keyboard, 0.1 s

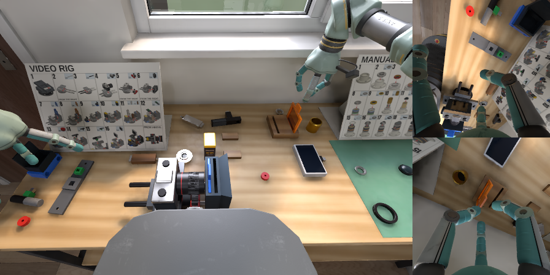R 343 389 532, 0 100 0, -100 0 -1, 32, tips 0 -10 146, 27 15 147, -27 15 147. L -404 375 246, 0 100 0, -78 0 63, 120, tips 0 6 145, 86 -49 137, -86 -49 138. Base. Head -1 49. Camera 566, 0 76 65, 100 0 0

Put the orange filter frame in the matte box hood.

R> f11 w1
